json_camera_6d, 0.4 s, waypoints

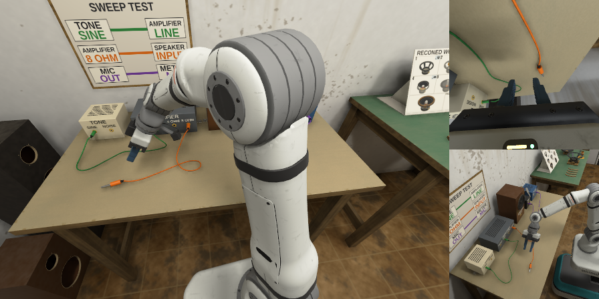R -300 13 604, -57 65 50, 10 66 -74, 34. Base. Camera 1331, 0 -73 -68
{"arm": {"position": [-0.300, 0.013, 0.604], "rotation": [0.815, 0.374, 0.442, 0.101, 0.660, -0.744], "gripper": 0.034}, "base": [0.000, 0.000, 0.000]}

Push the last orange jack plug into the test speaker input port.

{"arm": {"position": [-0.344, 0.068, 0.581], "rotation": [0.742, 0.211, 0.637, 0.400, 0.623, -0.672], "gripper": 0.034}, "base": [0.000, 0.000, 0.000]}
